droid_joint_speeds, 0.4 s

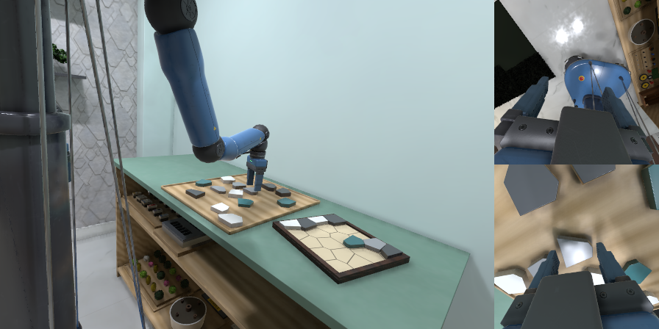R joints 35 21 81 0 -102 34, 474 -494 802, 0 0 -100, -94 -35 0, 67. L joints 2 -17 127 0 -111 -2, 321 225 817, 0 0 -100, 0 -100 0, 94. Torso joints 657. Base. Camera -563 -367 1133, 97 -8 -23, -6 -99 11

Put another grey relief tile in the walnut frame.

[0.00, 0.00, -0.08, 0.00, 0.08, 0.00, 0.49, 0.00, 0.00, 0.00, 0.00, 0.00, 0.00, 0.00, 0.000, 0.000, 0.000, 0.000]
